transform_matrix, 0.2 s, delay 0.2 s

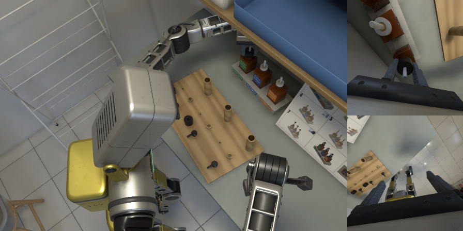R 379 -139 1209, 0 0 -100, 0 -100 0, 110. L 521 494 982, 0 0 -100, -97 25 0, 37. Base. Camera 242 -325 2049, -6 48 -88, 98 -12 -13
right matrix: 1.000 -0.001 0.001 0.379 -0.001 -1.000 0.002 -0.139 0.001 -0.002 -1.000 1.209; gripper: 0.110
left matrix: -0.247 -0.969 -0.001 0.521 -0.969 0.247 -0.001 0.494 0.001 0.001 -1.000 0.982; gripper: 0.037
base: 0.000 0.000 0.000

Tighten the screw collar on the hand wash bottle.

right matrix: 1.000 -0.001 0.000 0.379 -0.001 -1.000 0.001 -0.138 0.000 -0.001 -1.000 1.209
left matrix: -0.924 -0.382 -0.002 0.521 -0.382 0.924 0.000 0.494 0.001 0.001 -1.000 0.978; gripper: 0.048
